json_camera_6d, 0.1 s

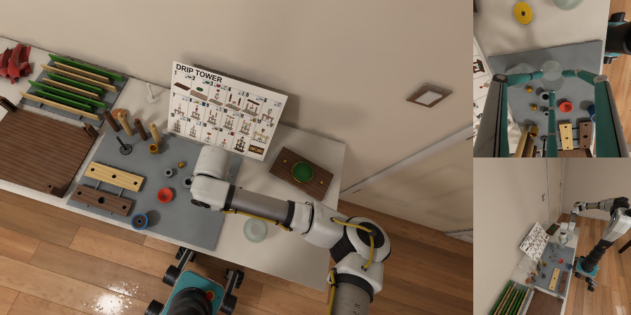R -84 125 887, -10 37 92, -81 51 -30, 46, tips 0 -28 198, 26 15 199, -26 14 199. Base. Camera 1001, 10 -37 -92
{"arm": {"position": [-0.084, 0.125, 0.887], "rotation": [0.582, 0.774, -0.249, -0.807, 0.512, -0.296], "gripper": 0.046, "thumb": [0.000, -0.028, 0.198], "index": [0.026, 0.015, 0.199], "middle": [-0.026, 0.014, 0.199]}, "base": [0.000, 0.000, 0.000]}

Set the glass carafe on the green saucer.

{"arm": {"position": [-0.070, 0.109, 0.858], "rotation": [0.572, 0.780, -0.253, -0.814, 0.501, -0.294], "gripper": 0.031, "thumb": [0.000, -0.017, 0.196], "index": [0.009, 0.005, 0.194], "middle": [-0.009, 0.005, 0.194]}, "base": [0.000, 0.000, 0.000]}
